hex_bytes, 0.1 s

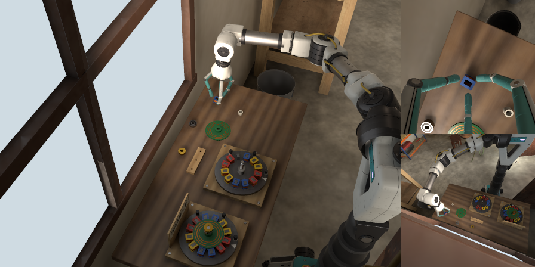R 67 1357 1321, -8 100 5, 88 9 -47, 39, tips 0 -26 199, 22 13 199, -22 13 199. Base. Camera 1386, 0 77 64, 100 0 0

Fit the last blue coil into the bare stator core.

800800800800800800C67800800800800800800800800800800800800
